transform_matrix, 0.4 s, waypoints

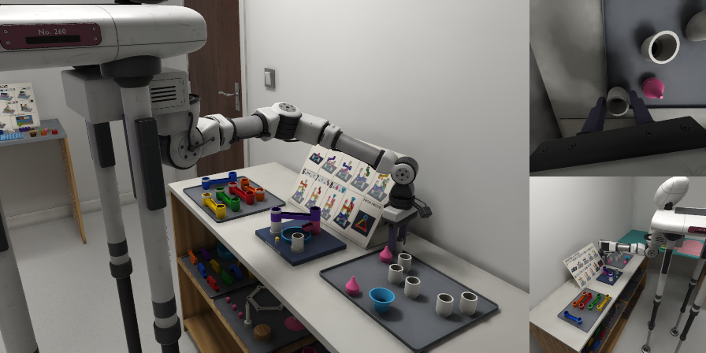R 793 -235 35, 0 0 -100, -99 -13 0, 41. Base. Camera -147 -910 662, 54 76 -35, 81 -58 -2
matrix: 0.125 -0.992 0.000 0.793 -0.992 -0.125 0.000 -0.235 0.000 0.000 -1.000 0.035; gripper: 0.041
base: 0.000 0.000 0.000

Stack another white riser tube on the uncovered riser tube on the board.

matrix: 0.126 -0.992 0.001 0.793 -0.992 -0.126 -0.001 -0.235 0.001 -0.001 -1.000 0.050; gripper: 0.028
